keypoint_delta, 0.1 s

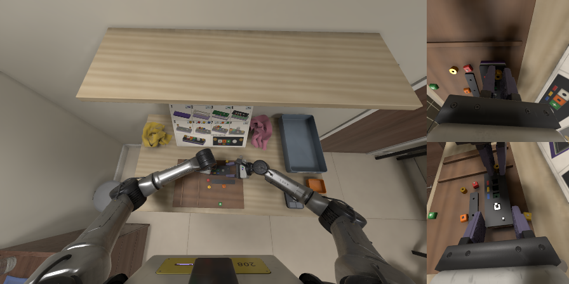R 87 790 139, -87 50 2, 3 0 100, 52. L -32 775 154, 0 100 0, 23 0 97, 14. Base. Head 0 69. Camera 832, 0 93 36, 100 0 0

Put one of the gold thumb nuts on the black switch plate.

R500500500500500508500500492 L500506500499500494501500506 B500500500 E500500
